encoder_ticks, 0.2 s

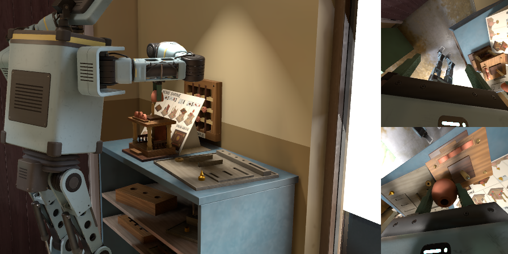R joints 98 39 -80 113 93 -100 -71, 401 -158 278, 0 0 -100, 58 81 0, 54. L joints 126 62 -85 118 116 -108 88, 335 293 420, 0 0 -100, 46 -89 0, 110. Torso joints 511. Base. Camera -1262 -1600 610, 78 59 -21, 60 -80 0
3168,2494,1141,3329,3111,916,1241,54,3486,2753,1077,3393,3366,816,3054,110,511,0,0,2048

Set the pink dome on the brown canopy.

3191,2409,1148,3241,3119,899,1241,44,3484,2753,1076,3392,3365,817,3053,110,511,0,0,2048
